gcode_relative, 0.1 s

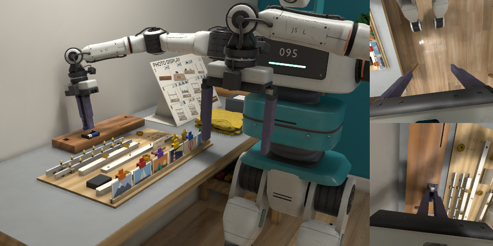R 162 -721 76, 0 22 -98, 1 98 22, 13. L 440 -5 262, 0 0 -100, 0 100 0, 128. Base. Camera 1204 331 574, -81 -49 -31, -53 85 3

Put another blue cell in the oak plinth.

T1 G91 G1 X0.2 Y-0.3 Z-5.3 A0.1 B-0.3 C0.0 S0.0
